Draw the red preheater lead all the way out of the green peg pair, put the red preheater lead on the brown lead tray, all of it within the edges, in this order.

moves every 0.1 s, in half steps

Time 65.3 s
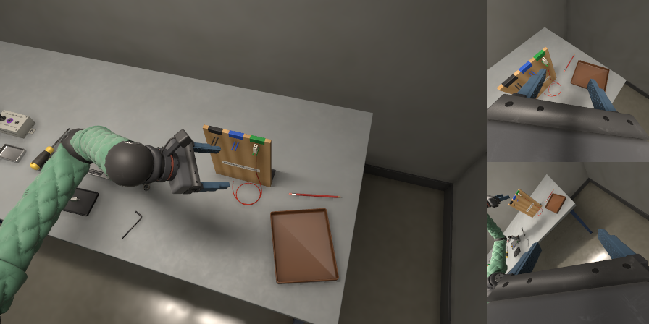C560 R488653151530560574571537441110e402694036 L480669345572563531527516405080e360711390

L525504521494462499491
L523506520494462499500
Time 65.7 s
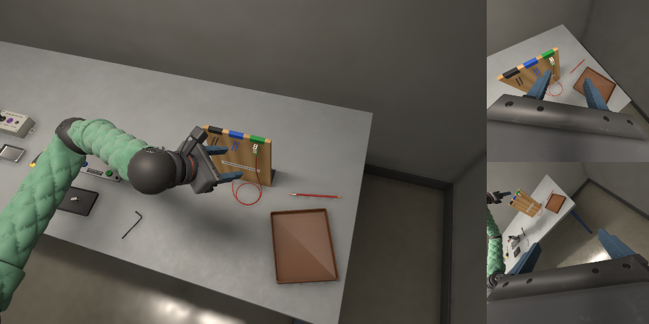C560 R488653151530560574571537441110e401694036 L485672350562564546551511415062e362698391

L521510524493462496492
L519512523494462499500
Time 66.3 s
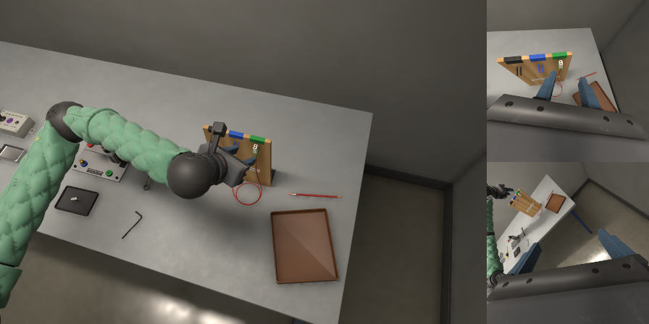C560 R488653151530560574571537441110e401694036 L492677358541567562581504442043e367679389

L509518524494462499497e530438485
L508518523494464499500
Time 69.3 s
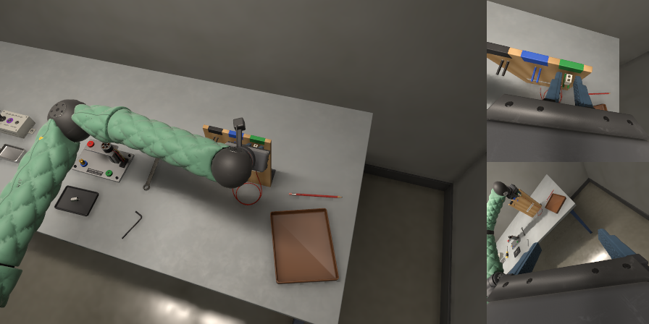C560 R488653151530560574571537441110e401694036 L497696375521571567595500470012e370675388

hold
hold
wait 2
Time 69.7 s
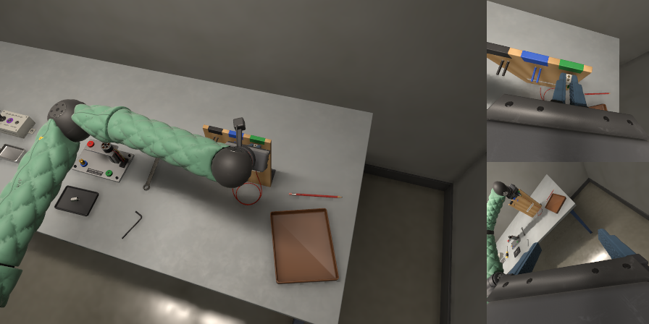C560 R488653151530560574571537441110e401694036 L497696375521571567595500470009e370675388

L495494493
L493492484
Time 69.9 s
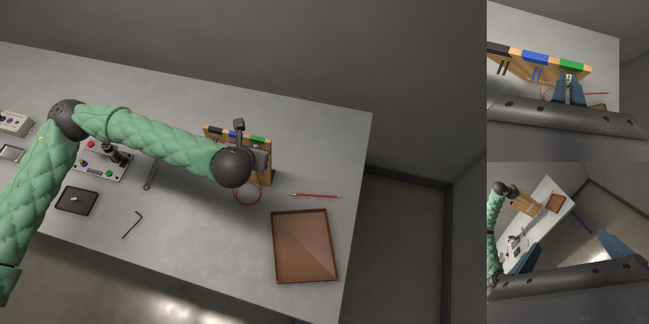C560 R488653151530560574571537441110e401694036 L497696374521571567595500470009e371675388

L488488472
L485486461
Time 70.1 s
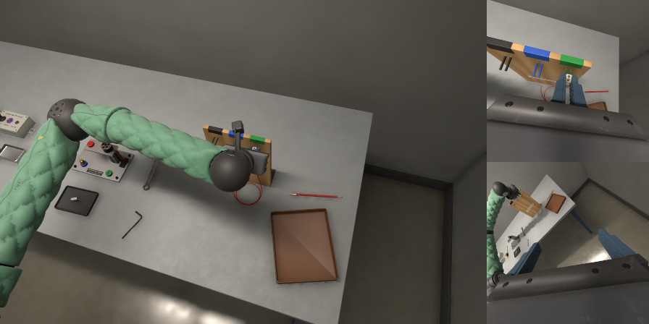C560 R488653151530560574571537441110e401694036 L496695371521571567595500470009e371674388

L482478451
L480466447500502500500e514468492
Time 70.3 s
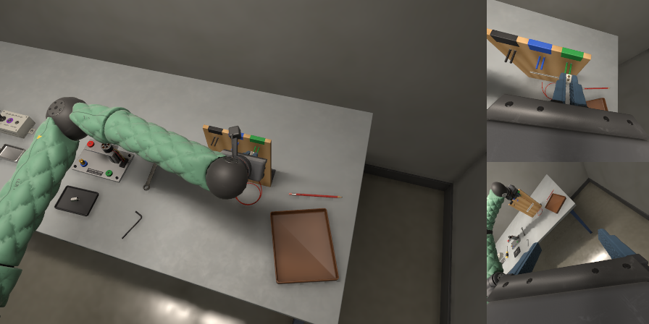C560 R488653151530560574571537441110e401694036 L495693366522570568595500470009e371672387

L479444444500508500500e511470493
L481426450500514500500
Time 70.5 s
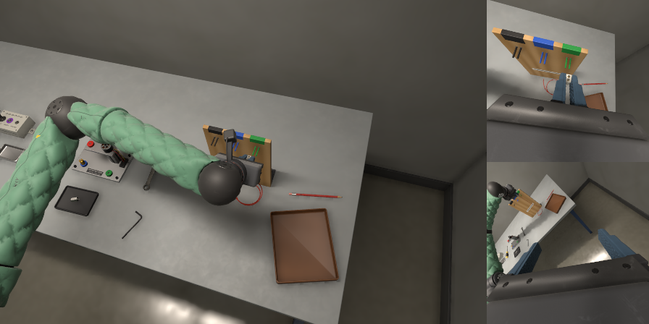C560 R488653151530560574571537441110e401694036 L493687360524570567594500466009e372671387

L485404461500522500500
L488394472500528500500
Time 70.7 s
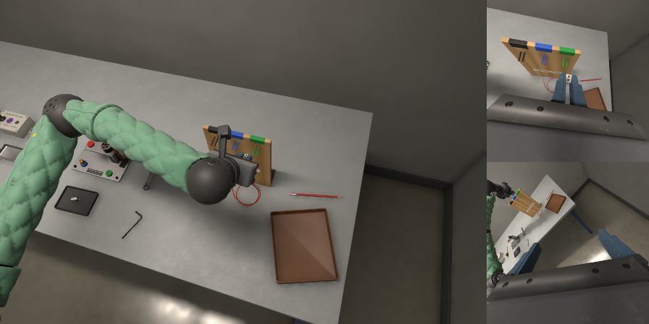C560 R488653151530560574571537441110e401694036 L492677357529571564591500459009e371669387

L492406486500530500500
L494426494500526500500
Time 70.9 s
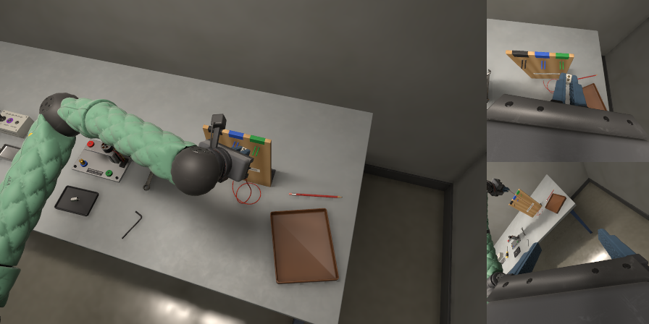C560 R487652151530560574571537441110e401694036 L491669355536571561586500449009e370668387

L498440499500524500500
L499440497500524500500
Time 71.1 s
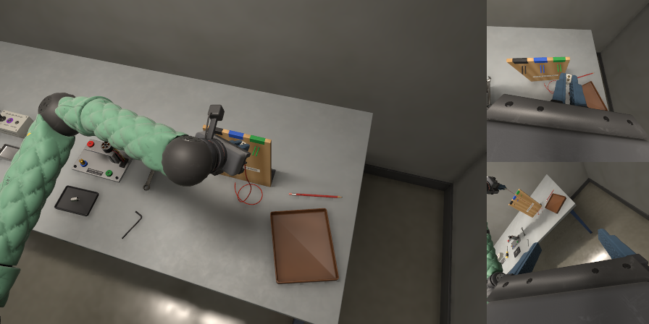C560 R488652151530560574571537441110e401694036 L491663355541571558582500442009e369668387

L498440496500524500500
L497438498501524498500
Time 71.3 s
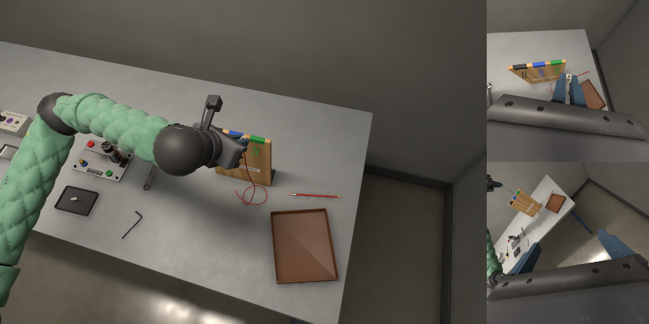C560 R488653151530560574571537441110e402694036 L491657355546571554576500435009e368668388

L497440498501524498500
L497440498501524498500
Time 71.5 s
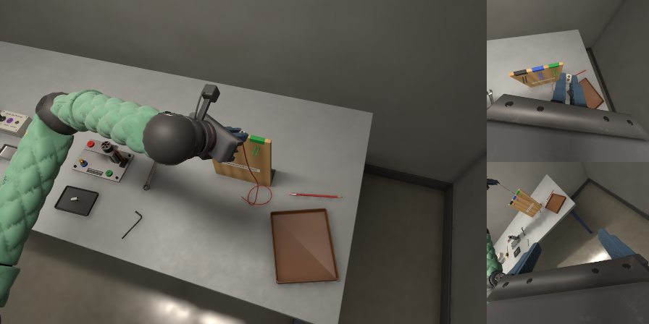C560 R488652151530560574571537441110e401694036 L491651355550571550571500429009e367668388

L497440498500526500500e501492498
L497438498500526500500e504490498
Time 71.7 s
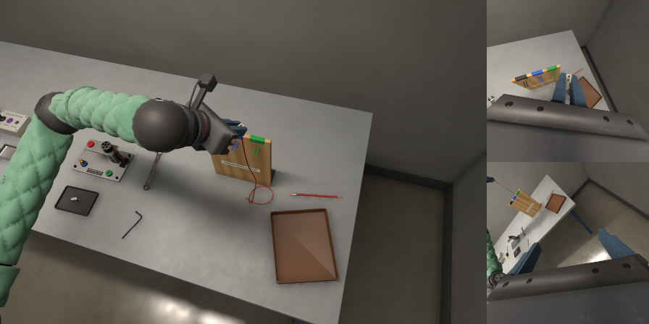C560 R488653151530560574571537441110e401694036 L491645355555571545563500423009e367668388

L498442499500524500500
L497440498501524498500
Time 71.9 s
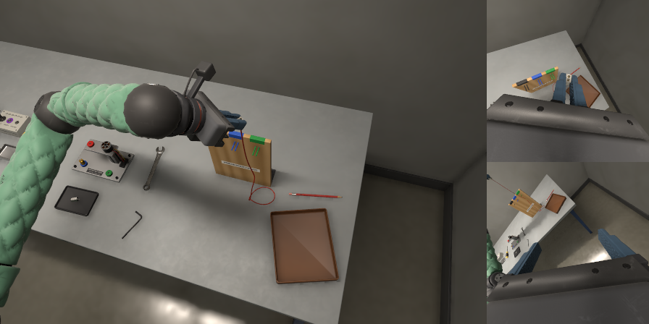C560 R488653151530560574571537441110e401694036 L492640355558571540557500418009e367667388

L497440498501526498500
L497440498500524500500
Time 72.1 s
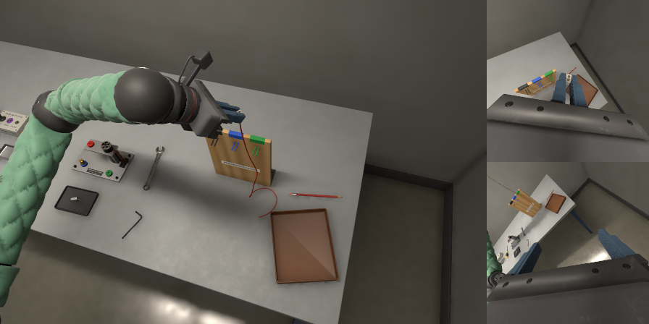C560 R488653151530560574571537441110e401694036 L491634355562570535549500413009e366666388

L497438498500524500500
L498438496500524500500
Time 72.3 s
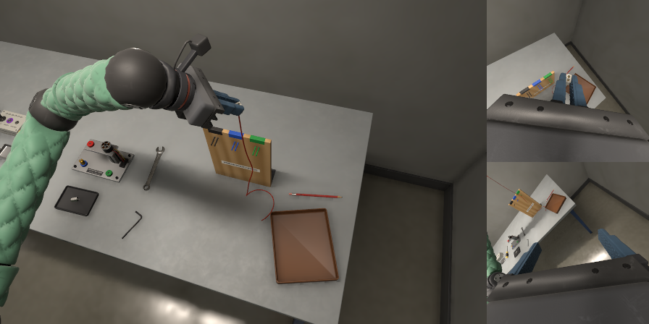C560 R488653151530560574571537441110e401694036 L491628355564571529541500409009e366663387

L498440496501524498500
L497440498501526498500
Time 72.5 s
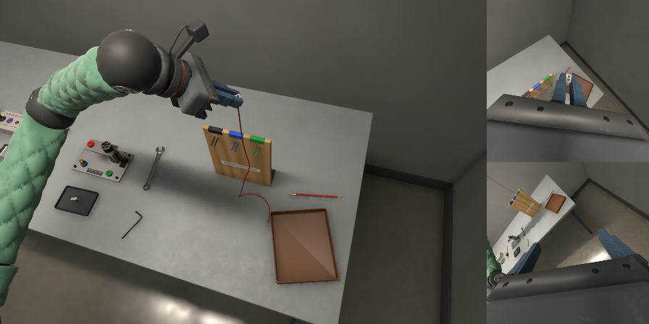C560 R488653151530560574571537441110e401694036 L492622355567571524533500406009e365661387

L497440498500526500500
L497440498498524499500
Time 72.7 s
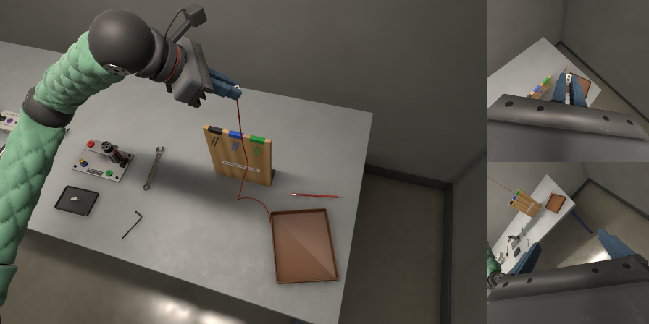C560 R488653151530560574571537441110e401694036 L492616355569571517524500403009e365658386

L498440496500524500500
L498440496501524498500e509470489
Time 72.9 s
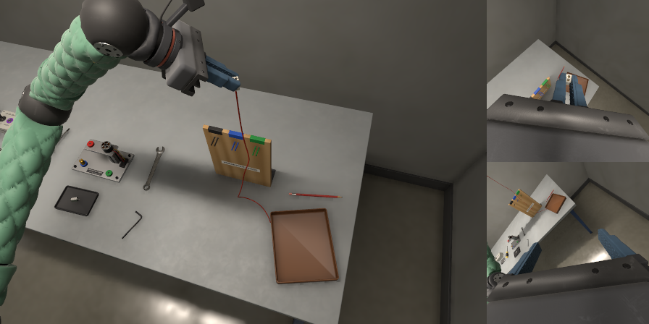C560 R488653151530560574571537441110e401694036 L492611355570571511516500401009e365655386

L496438495501524498500
L497440498500524500500
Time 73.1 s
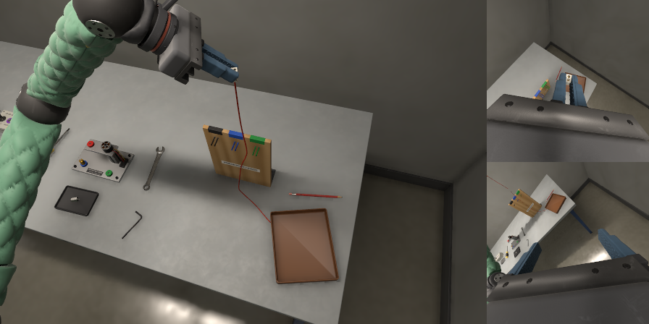C560 R488653151530560574571537441110e401694036 L492605355571570505507500400009e366653385

L498440496500524500500
L500442493500524500500
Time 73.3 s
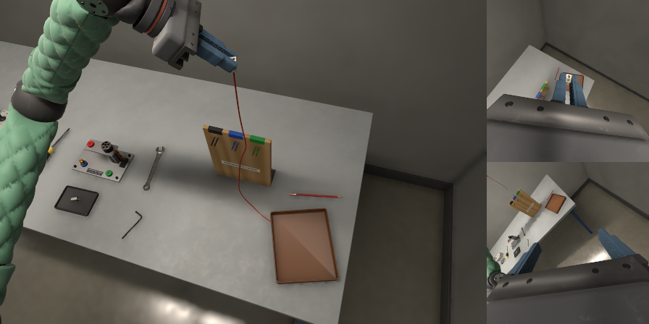C560 R488652151530560574571537441110e401694036 L492599355571571499499500400009e366648383

L502442489501524498500
L503442488501522498500
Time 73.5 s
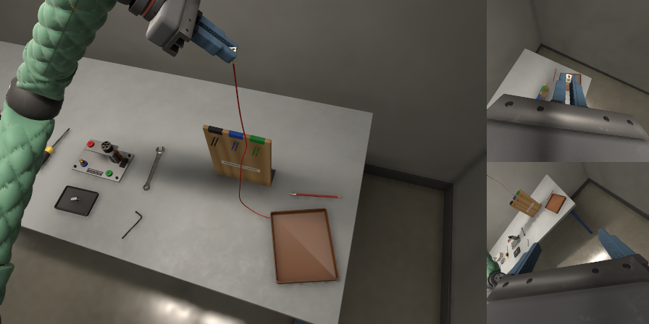C560 R488652151530560574571537441110e401694036 L492594354571570493490500400009e366644382

L507438481500524500500
L513434470500526500500e531442467
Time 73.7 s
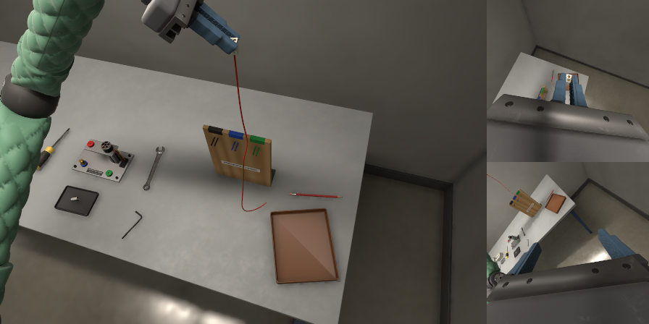C560 R488652151530560574571537441110e401694036 L494587352569571487481500402009e367639379

L522446457500522500500e536448466
L528468452500514500500
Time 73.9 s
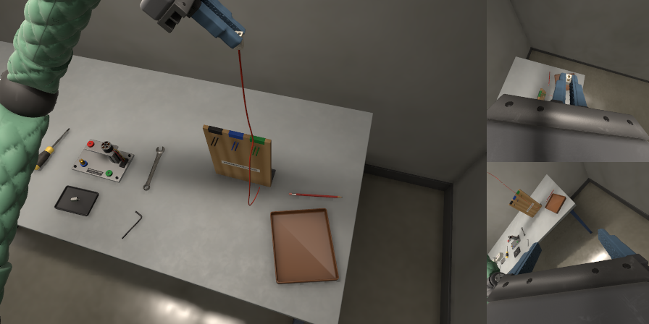C560 R488653151530560574571537441110e401694036 L496583348568571482474500403009e370634376

L530484448499508497500
L529490445
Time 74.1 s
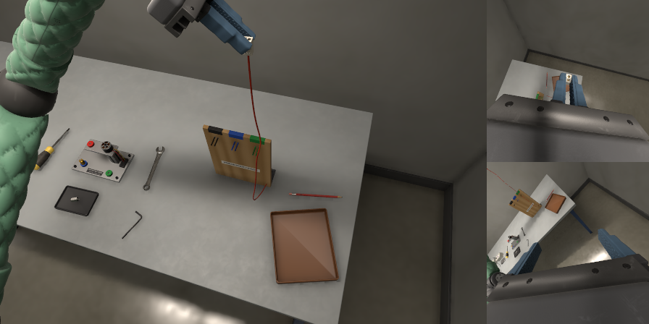C560 R488653151530560574571537441110e401694036 L500582343568570480472500404009e372630374

L532496445
L531494442500500500500
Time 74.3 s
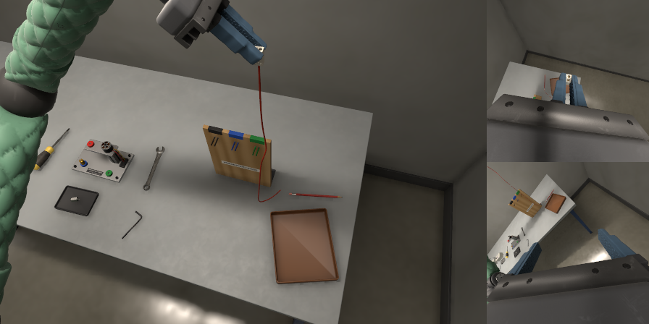C560 R488652151530560574571537441110e401694036 L504582337568570480472500404009e374628372

L531496442
L529496445
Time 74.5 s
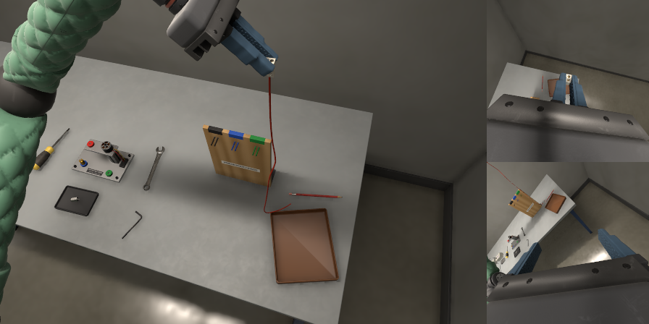C560 R488653151530560574571537441110e401694036 L507582331568571480472500404009e376625369

L518496464
hold
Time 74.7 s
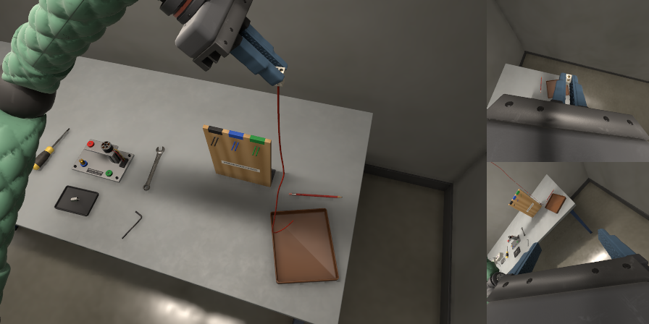C560 R488653151530560574571537441110e401694036 L509582328568571480472500404009e377623368

hold
hold
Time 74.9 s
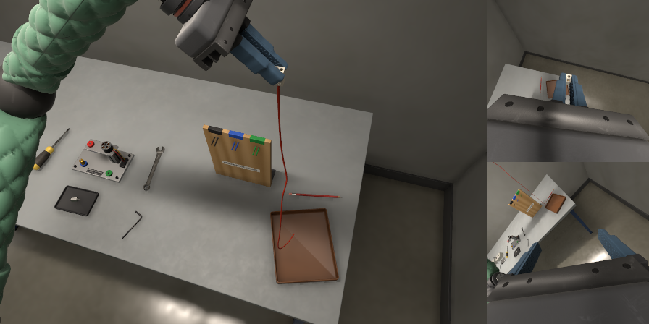C560 R488652151530560574571537441110e402694036 L509582329568570480472500404009e377623368

hold
hold
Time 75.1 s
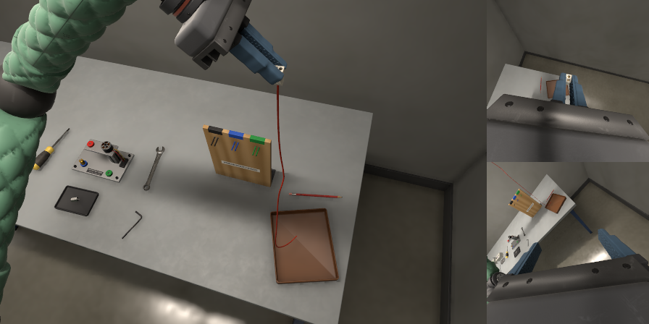C560 R488652151530560574571537441110e401694036 L509582329568570480472500404009e377623368

L498496492
hold
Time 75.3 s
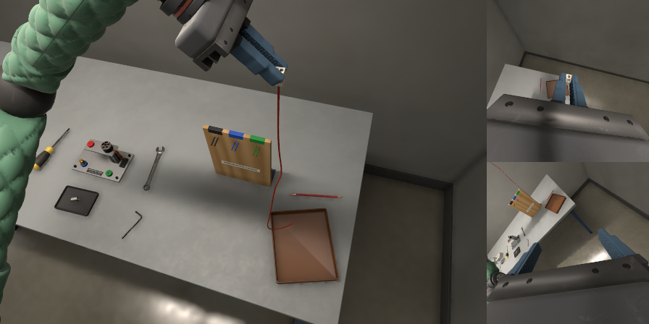C560 R488653151530560574571537441110e401694036 L509582328568570480472500404009e378623368

L496496495
hold
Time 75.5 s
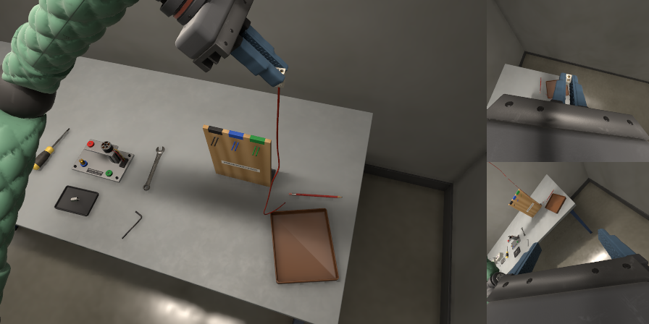C560 R488653151530560574571537441110e401694036 L509582328568570480472500404009e378623368

hold
hold
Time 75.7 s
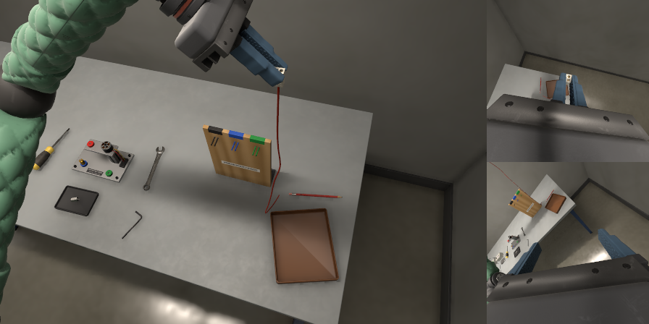C560 R488652151530560574571537441110e401694036 L509582328568570480472500404009e378623368

hold
L510496476e526492483
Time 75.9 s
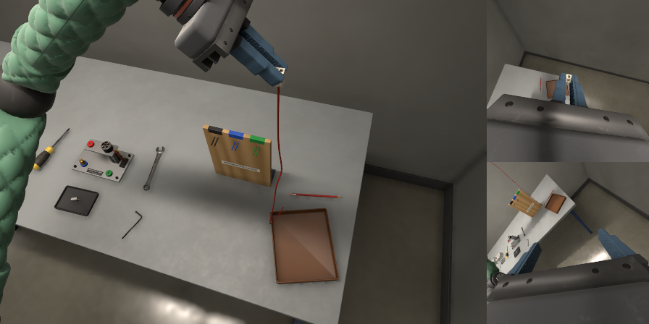C560 R488653151530560574571537441110e401694036 L509582328568570480472500404009e378623368

L522496457e534482473
L529496450e536478470
